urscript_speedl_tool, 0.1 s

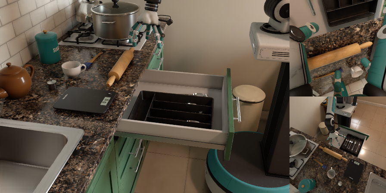R -6 498 1280, -19 96 -22, -95 -23 -19, 124, tips 0 -72 147, 113 -37 129, 40 56 147, -40 56 147, -113 -37 129. Camera 788, -1 52 85, 100 1 0

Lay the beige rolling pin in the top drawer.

speedl(in_tool([-0.067, 0.131, 0.082, -0.17, -0.43, 0.44]), a=5)
rq_move(74)
set_thumb([0.000, 0.035, 0.000])
set_index([0.000, 0.000, 0.000])
set_middle([-0.009, -0.012, 0.000])
set_ring([0.009, -0.012, 0.000])
set_little([0.000, 0.000, 0.000])
